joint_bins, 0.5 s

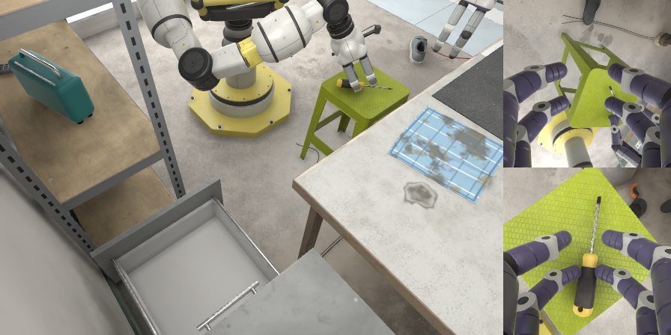R joints 80 -16 -71 90 61 -84 102, 513 424 184, 5 50 -86, 100 -9 1, 43, tips 30 -35 235, 29 34 235, -29 24 233, -29 -22 231. L joints 63 106 -41 112 -63 84 -30, 519 707 303, 18 -27 -94, 72 -61 32, 60, tips 30 43 235, 29 -43 235, -29 -43 235, -29 42 235. Torso joints 189. Camera 1534 -134 1076, -59 7 -80, 13 99 -1

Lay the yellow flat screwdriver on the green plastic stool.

133 129 120 127 132 136 133 55 128 128 128 128 128 128 128 128 128 128 128 128 128 128 128 128 128 128 128 76 128 128 128 128 128 128 128 128 128 128 128 128 128
